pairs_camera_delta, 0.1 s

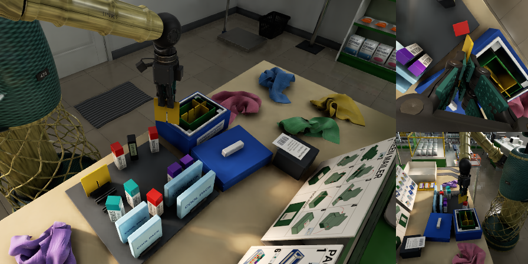R -101 -98 849, -6 72 69, 22 -66 72, 2. Base. Camera 756, 6 -72 -69

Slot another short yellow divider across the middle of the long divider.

position x=+34 y=-27 z=+31 rotation rx=-0.3 ry=+8.3 rz=+7.2 grip=-2 | base forward=+0 left=+0 turn_left=+0.0
